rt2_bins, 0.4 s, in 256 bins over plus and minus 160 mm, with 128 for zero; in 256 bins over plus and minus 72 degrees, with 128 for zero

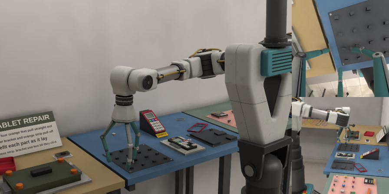R 433 197 25, -1 5 -100, -74 -67 -3, 84, tips 0 -49 199, 42 24 199, -42 24 199. Base. Camera -651 942 608, 76 -59 -26, -62 -79 -1

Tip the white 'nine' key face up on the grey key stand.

0 119 128 128 128 128 128 132 128 128 128 128 128 128 128 128 128 128 128 128
